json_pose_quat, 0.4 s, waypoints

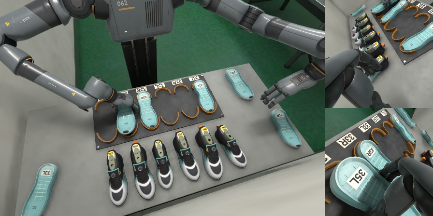R 320 -163 69, 9 -14 -99, 1 99 -14, 64, tips 18 5 124, 27 86 125, 6 84 124, -16 85 121. L 529 455 235, 0 14 -99, -8 99 14, 83, tips 17 3 123, 28 -97 125, 6 -96 124, -17 -97 121. Base. Camera 755 -109 796, -47 15 -87, 29 96 1
{"right": {"position": [0.320, -0.163, 0.069], "rotation": [0.043, 0.004, 0.997, -0.070], "gripper": 0.064, "thumb": [0.018, 0.005, 0.124], "index": [0.027, 0.086, 0.125], "middle": [0.006, 0.084, 0.124], "ring": [-0.016, 0.085, 0.121]}, "left": {"position": [0.529, 0.455, 0.235], "rotation": [0.002, -0.039, 0.997, 0.070], "gripper": 0.083, "thumb": [0.017, 0.003, 0.123], "index": [0.028, -0.097, 0.125], "middle": [0.006, -0.096, 0.124], "ring": [-0.017, -0.097, 0.121]}, "base": [0.000, 0.000, 0.000]}

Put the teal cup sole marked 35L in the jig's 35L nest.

{"right": {"position": [0.318, -0.161, 0.065], "rotation": [0.044, 0.009, 0.997, -0.070], "gripper": 0.049, "thumb": [0.021, 0.047, 0.116], "index": [0.025, 0.061, 0.121], "middle": [0.006, 0.073, 0.122], "ring": [-0.015, 0.078, 0.120]}}
